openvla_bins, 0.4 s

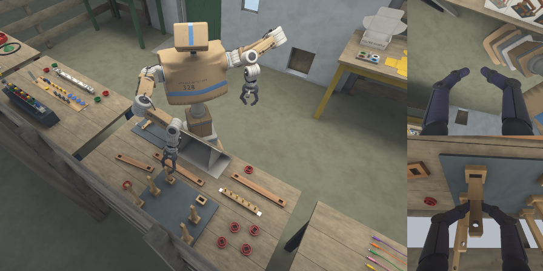R -214 208 1365, -21 86 47, 83 41 -38, 15, tips 0 -15 145, 0 16 146. L 276 -197 1404, 8 62 78, -95 -17 24, 20, tips 0 19 146, 0 -18 147. Base. Camera 2200, -4 -61 -79

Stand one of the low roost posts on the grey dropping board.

128 129 131 127 128 128 0 128 128 128 128 128 128 128 128 128 128 128 128 42 128 128 128 128 128 128 128 128 128
